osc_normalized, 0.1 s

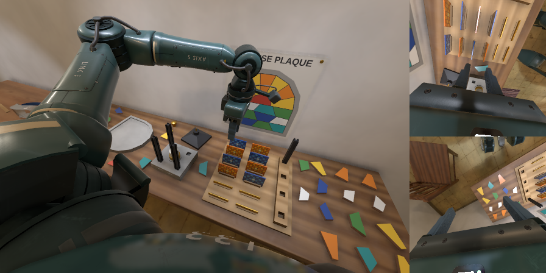R 373 -303 393, 0 0 -100, 0 100 0, 110. L 441 217 195, -1 1 -100, -97 -24 1, 34. Base. Head 39 42. Camera 94 53 518, 57 46 -67, 63 -78 0

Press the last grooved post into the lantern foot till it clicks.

[0.000, 0.000, 0.000, 0.000, 0.000, 0.000, -1.00, 0.097, -0.103, -0.003, -0.002, 0.001, 0.007, 0.39, 0.000, 0.000, 0.000, 0.000, 0.000]
